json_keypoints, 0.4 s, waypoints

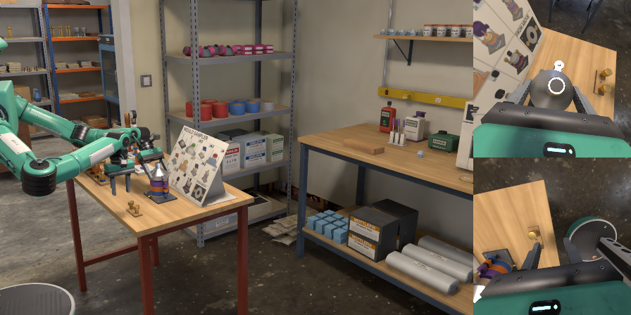R 521 -350 126, -2 1 -100, -97 -24 1, 48. L 713 -172 112, 24 -59 -77, -92 -38 0, 83. Base. Camera 332 -2049 788, 36 88 -30, 93 -38 0
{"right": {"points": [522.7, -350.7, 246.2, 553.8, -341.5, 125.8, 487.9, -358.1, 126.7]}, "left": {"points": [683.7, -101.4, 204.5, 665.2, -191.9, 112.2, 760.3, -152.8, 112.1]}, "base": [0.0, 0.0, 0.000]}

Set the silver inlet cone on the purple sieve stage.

{"right": {"points": [522.0, -350.2, 246.7, 553.2, -341.1, 126.3, 487.3, -357.8, 127.1]}, "left": {"points": [685.4, -100.5, 200.6, 671.0, -188.9, 108.3, 756.8, -153.5, 107.7]}, "base": [0.0, 0.1, 0.001]}
